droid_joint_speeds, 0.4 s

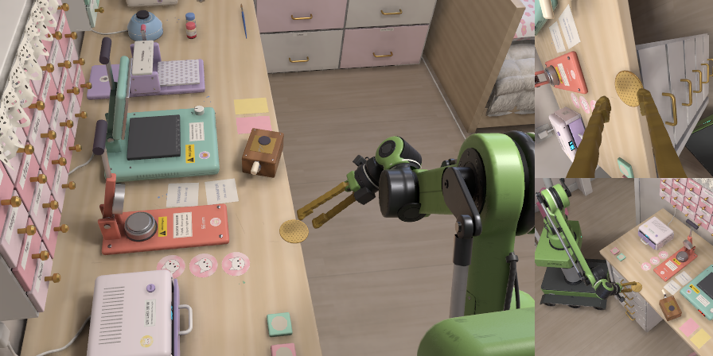R joints 51 33 140 45 94 -5, 590 -390 51, 50 50 -71, -50 -51 -70, 40. Torso joints 128. Camera 196 295 1055, 41 -53 -74, -79 -62 1

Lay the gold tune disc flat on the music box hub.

[0.21, 0.34, 0.29, 0.69, 0.24, -0.03, 0.58, 0.000]
